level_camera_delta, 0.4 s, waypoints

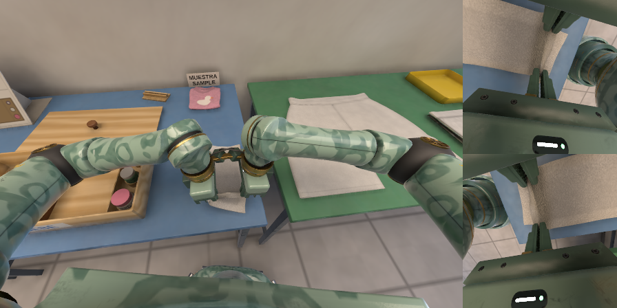R 36 432 185, -14 99 -9, -11 7 99, 3. L -49 432 177, 15 99 -5, 10 -6 -99, 5. Base. Head 4 54. Camera 486, 0 81 59, 100 0 0

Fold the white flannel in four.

R501525489506500501497 L500525489506500501502 B500500500 E499500
